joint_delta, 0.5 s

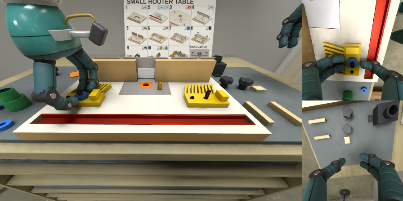R joints 81 88 -55 104 -83 90 -138, 470 -366 138, 0 0 -100, 100 -9 0, 34, tips 0 -26 145, 12 25 146, -12 25 147. L joints 81 61 -63 130 -100 92 -95, 366 150 49, 0 1 -100, -100 1 0, 31, tips 0 25 130, 12 -23 131, -12 -24 131. Torso joints 431. Base. Head 0 38. Camera 189 0 179, 79 0 -62, 0 -100 0

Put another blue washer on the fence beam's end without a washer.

R500500500501500500501499t500500500i500500500m500500500 L526532527514553514512501t500500500i500500500m500500500 B500500500
